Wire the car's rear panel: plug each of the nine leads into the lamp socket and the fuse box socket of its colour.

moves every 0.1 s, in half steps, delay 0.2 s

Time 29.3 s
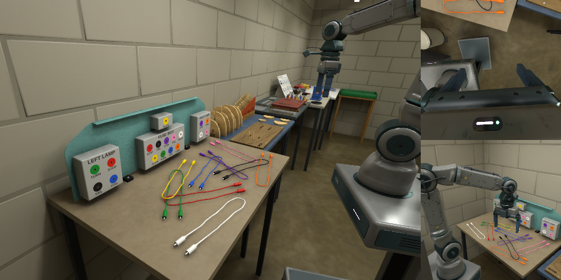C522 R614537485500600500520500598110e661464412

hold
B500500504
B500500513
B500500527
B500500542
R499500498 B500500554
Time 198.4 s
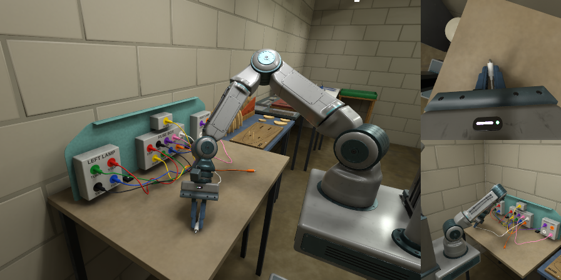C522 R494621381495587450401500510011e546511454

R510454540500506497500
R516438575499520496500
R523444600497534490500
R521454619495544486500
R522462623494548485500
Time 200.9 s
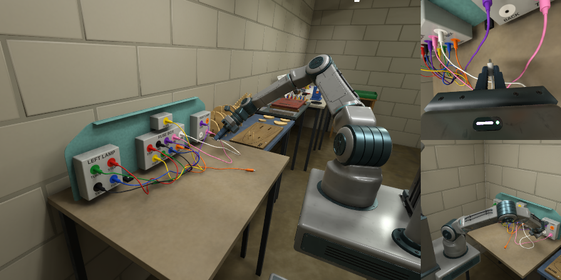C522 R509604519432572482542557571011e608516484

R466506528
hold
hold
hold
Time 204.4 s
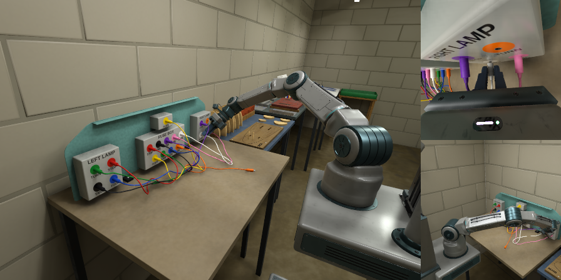C522 R494607537432571484542556571022e591530489

hold
R506498495
hold
hold
hold
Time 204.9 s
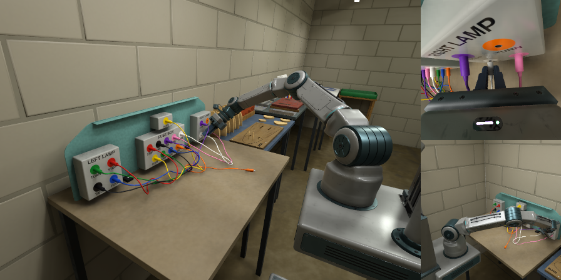C522 R494607536432571484542556571012e591530489

R499500498502502503500
R494500499504504505500
R494500502502504506500
hold
hold
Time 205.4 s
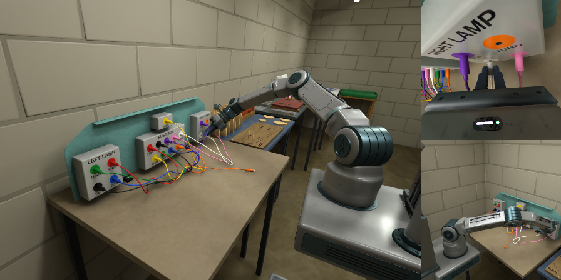C522 R494607536430570486542556571012e592530489

hold
R486500508502502503500
R477500512504504505500
R474500515
hold
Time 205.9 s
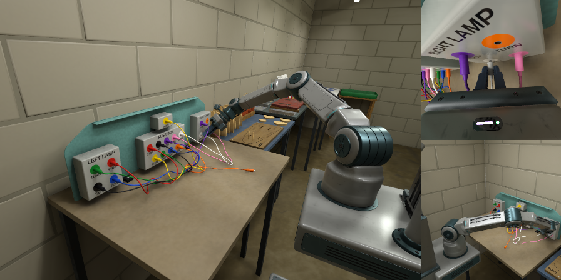C522 R494607536429569486541557571012e593530489

R482498509
hold
hold
R491500504501502502500
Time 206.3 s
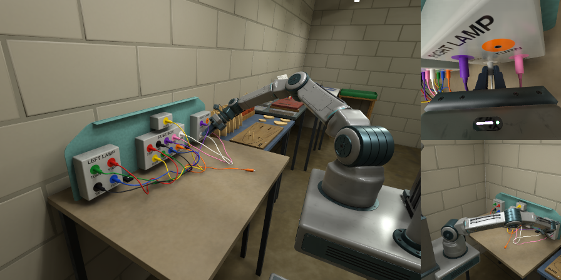C522 R493607537429569487541557571012e592531489

R499500498501500502500
R502500496
R502500499500500500500
R500500497
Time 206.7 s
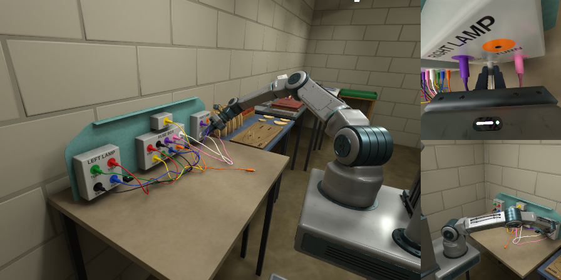C522 R493607537429569487542556571012e592530489

hold
hold
R502500499500500500510
R502500499500500500505
